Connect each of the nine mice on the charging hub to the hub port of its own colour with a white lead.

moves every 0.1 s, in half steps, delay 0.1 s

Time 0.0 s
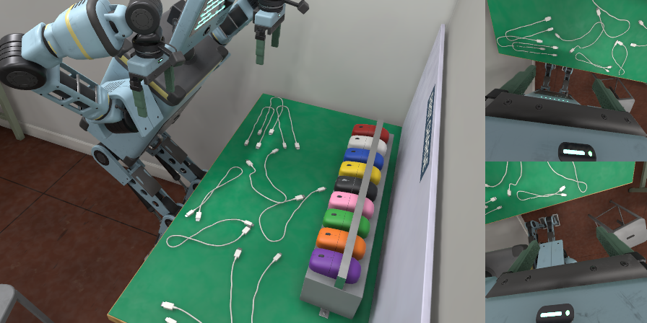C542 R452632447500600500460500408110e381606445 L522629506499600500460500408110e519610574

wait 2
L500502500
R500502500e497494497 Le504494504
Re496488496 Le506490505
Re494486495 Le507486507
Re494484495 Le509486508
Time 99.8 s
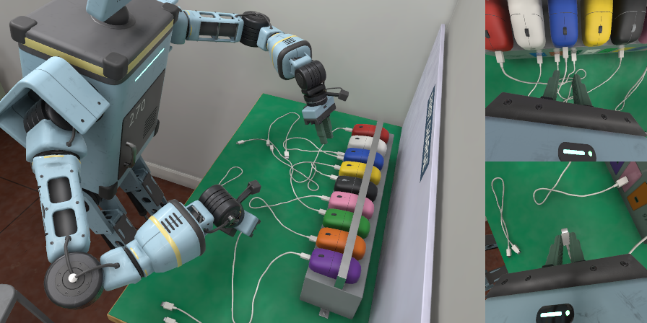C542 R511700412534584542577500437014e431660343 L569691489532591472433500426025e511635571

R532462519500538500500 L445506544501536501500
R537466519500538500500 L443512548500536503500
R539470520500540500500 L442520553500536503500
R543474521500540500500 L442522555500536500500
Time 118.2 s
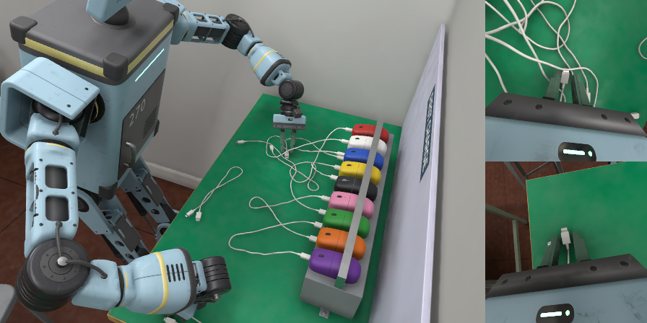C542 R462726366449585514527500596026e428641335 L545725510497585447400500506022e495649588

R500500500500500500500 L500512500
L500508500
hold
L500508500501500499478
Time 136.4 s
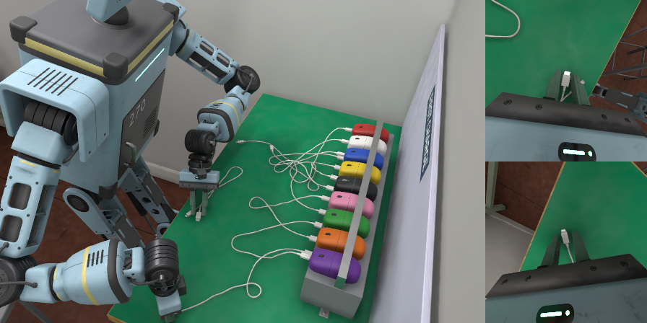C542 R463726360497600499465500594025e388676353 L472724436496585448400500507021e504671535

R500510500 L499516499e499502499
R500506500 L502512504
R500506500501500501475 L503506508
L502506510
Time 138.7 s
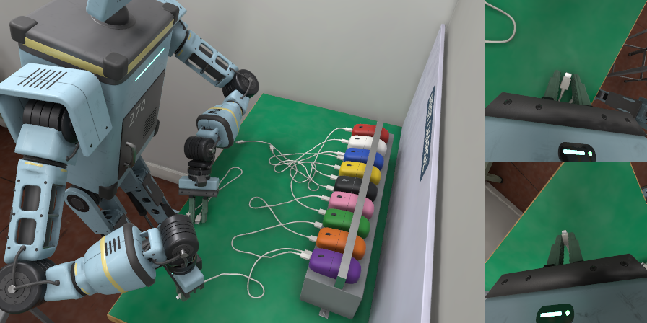C542 R474712368497600497433500574011e405674348 L472726433496585447400500507023e503672533

R549468533500462500500e566472480 L500502506
R550470534501462501500e569468483 L502504504
R552472535501462501500e569468488 L500506503500500500477
R553474534501462499500e568470492
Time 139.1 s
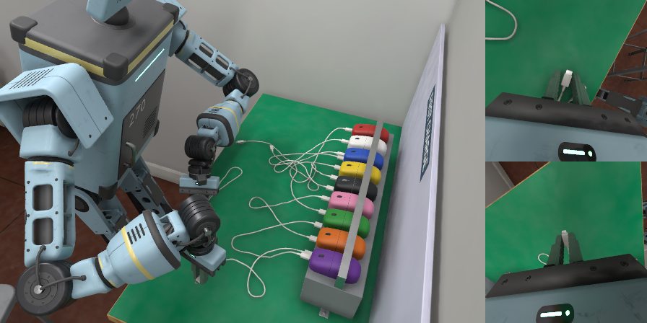C542 R485705375497600496415500552011e420668345 L472726434496585447400500507023e503672534

R556474534501462499500e569468497 L501506501
R556476534500462500500e569468499
R559476534500460500500e568464504
R556480534500460500500e565464507
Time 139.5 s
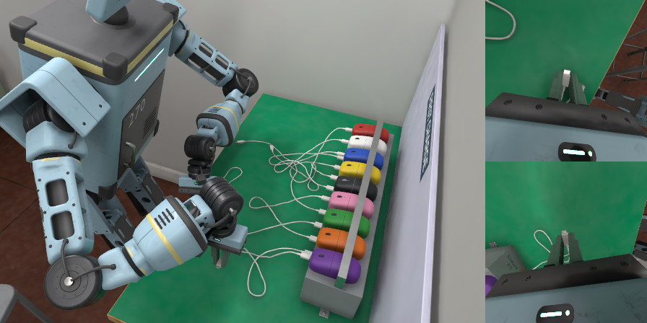C542 R496699382499600495403500526011e435661345 L472726434496584447400500508014e503672534

R557478532501462499500e562460507
R556482531501462499500e560466512
R555484530500462500500e556478520
R555486530500462500500
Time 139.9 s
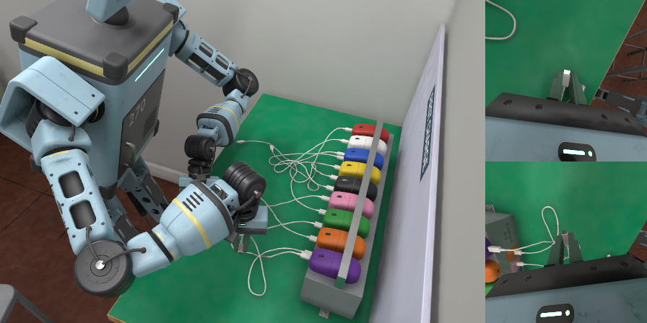C542 R508695389500600495400500497011e448654348 L472726434496584447400500508014e503672534

R553488528500462500500
R552488524500462500500
R550490523500462500500
R549492521501462499500
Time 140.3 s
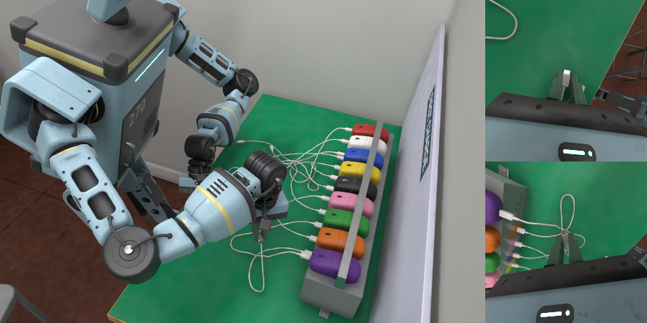C542 R519692395501600495405499469011e458652355 L472726434496584447400500508014e503672534

R546494521500462497500
R546496519499460499500
R544498517500460500500
R541500514500462500500
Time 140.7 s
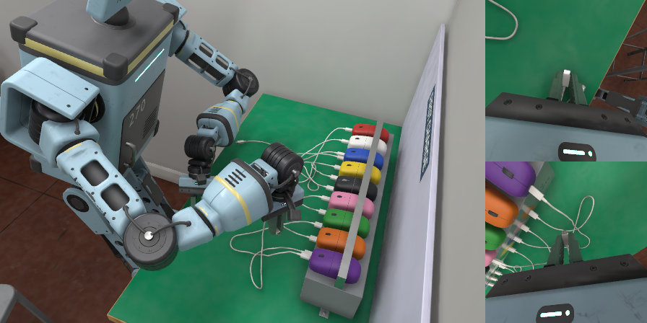C542 R529691399503600496418500443011e466650360 L472726434496584447400500508014e503672534

R537502513500462500500
R534504510500462500500
R533506509501462499500
R533508506500462497500
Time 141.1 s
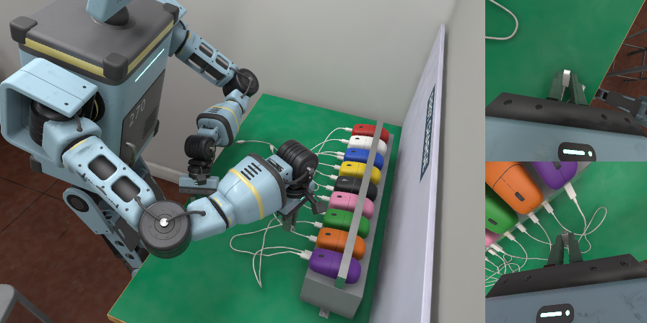C542 R537692402503600497437500422011e470648365 L472726434496584447400500508014e503672534

R534512505499462499500
R537520502500468500500
R537528499500478500500
R525530496500488500500
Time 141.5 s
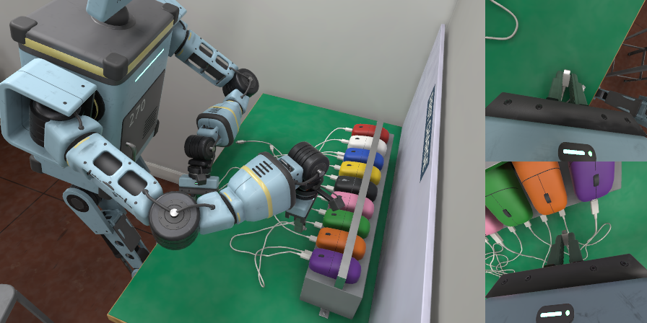C542 R545695403505600498459500409011e474647370 L472726434496584447400500508014e503672534

R514524497
R506514497
hold
hold
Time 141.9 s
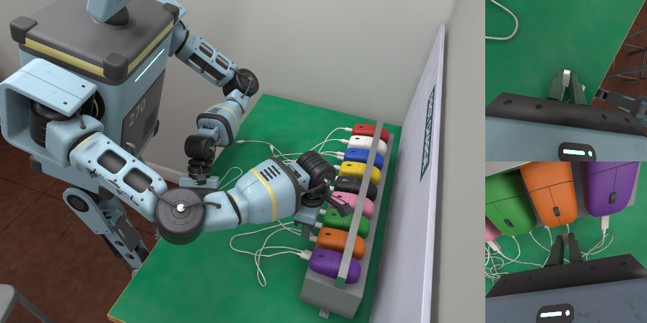C542 R548699402505600498462500407011e475648372 L472726434496584447400500508014e503672534

R508500497 L503502500503500500510
R514498494500502500500 L500500500503500500508
R517498494e509486508 L499498499
R514498494 L499496499
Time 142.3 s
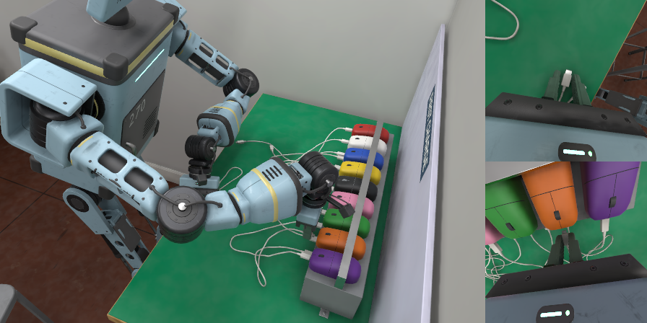C542 R550699402505600498461500408011e476647373 L472726434496585448400500508022e504672534

R513498495 L500496500
R514500494 L499498501
R518500492 L500498503
R520500491 L502500507
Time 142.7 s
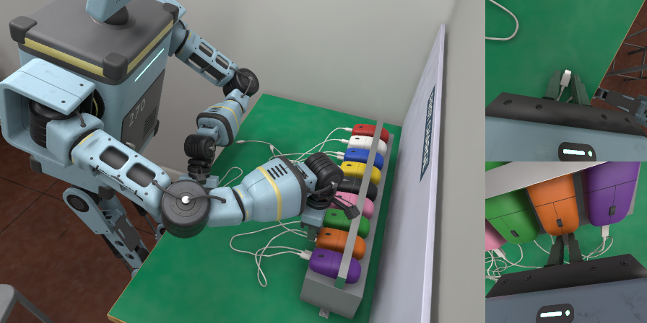C542 R552699401504600498461500408011e478645376 L472725434496585448400500508022e504671534

R521500490 L502502507
R525500488 L503504506
R527500487 L504506501
R525500488 L504508498500500500478
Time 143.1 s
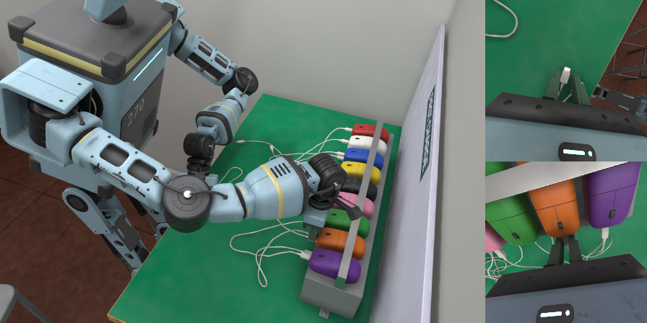C542 R552699401501600499462499408011e479645378 L471726436496585447400500508022e503672535

R511500494
R497500500 L506504497
R494500500
hold
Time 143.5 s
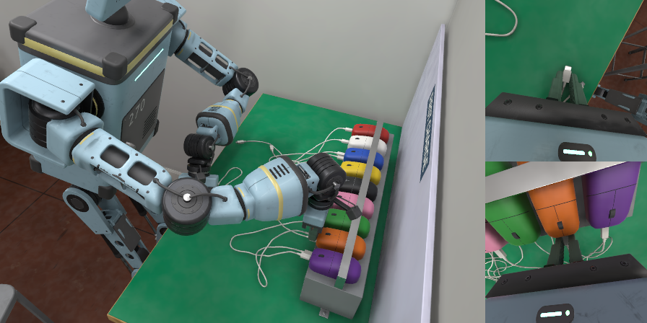C542 R552699401505600498461500408011e477646374 L472726435496585447400500508014e503672535

hold
R499500501500500500500
hold
hold
hold
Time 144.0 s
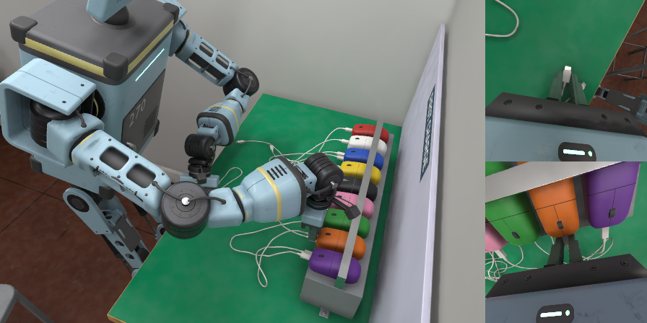C542 R552699401506600498461500408011e477646374 L472726435496585447400500508014e503672535

R500500500500500500500
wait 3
R500500500500500500516 L500502500
L503490503500498500500
R497498500500500500508 L509472503500496500500
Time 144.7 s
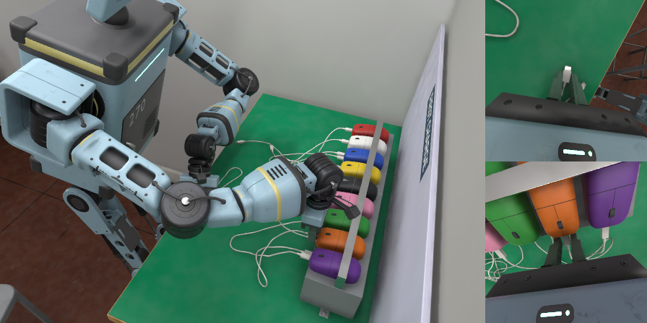C542 R552699401506600498461500408027e477646374 L472726435496585447400500507014e503672535

R492490503500498500500 L528450505500488500500
R483482506500492500500 L550436509500480500500
R480480506499480499500 L565434512499474501500
R479482505498470496500 L574438515499470501500
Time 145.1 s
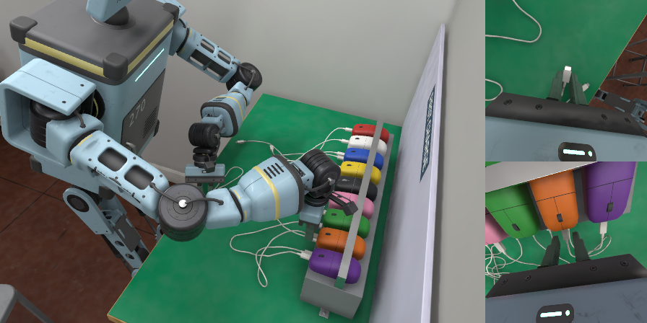C542 R549696402507600498468500405025e475646371 L482713437503585447400500494014e507667538

R479488505500466494500 L580446515500468500500e519468521
R480490503500464494500 L585452515500470500500e518466519
R477490503498462493500 L590456516499470499500e516470521
R476492505498464493500 L592458519499470499500e512472519
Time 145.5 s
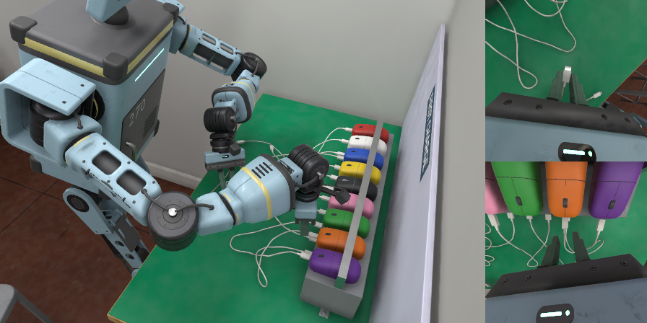C542 R544693403512599499494500400025e471646365 L500703441515585449404500472014e510660543

R472494504500464494500 L594462517500470500500e510474515
R473492502503462494500 L595466516500470500500e510474512
R469496501503462494500 L595474516500470500500
R468496502501464493500 L594478517499470499500
